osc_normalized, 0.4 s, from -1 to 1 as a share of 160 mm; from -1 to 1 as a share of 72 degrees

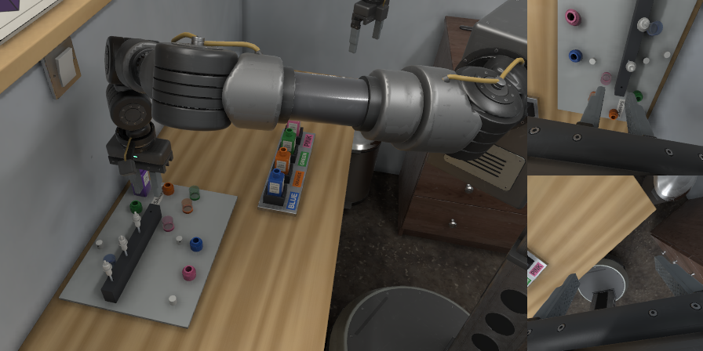R 541 -265 204, 0 0 -100, 0 -100 0, 110. L 543 508 153, 0 -1 -100, 87 50 0, 30. Base. Camera -69 847 815, 48 -55 -68, -73 -68 3

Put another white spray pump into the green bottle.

[0.000, 0.000, 0.000, 0.000, 0.000, 0.000, -1.00, -0.002, 0.196, -0.069, 0.000, 0.000, 0.000, 0.45, 0.000, 0.000, 0.000]
